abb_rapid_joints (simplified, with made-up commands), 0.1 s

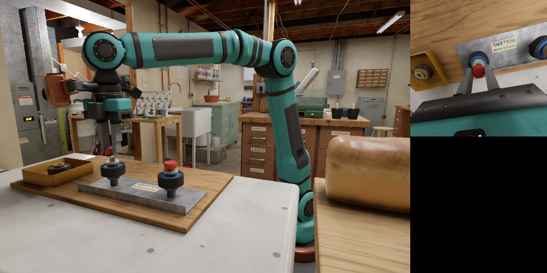R joints 57 12 85 0 83 -36, 451 -605 68, 0 0 -100, 36 93 0, 27. Camera 1001 -348 206, -98 -4 -19, -4 100 -1
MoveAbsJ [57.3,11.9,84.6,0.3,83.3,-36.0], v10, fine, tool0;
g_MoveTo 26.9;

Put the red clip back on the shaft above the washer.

MoveAbsJ [57.3,12.0,85.2,0.3,82.6,-36.0], v30, fine, tool0;
g_MoveTo 17.3;
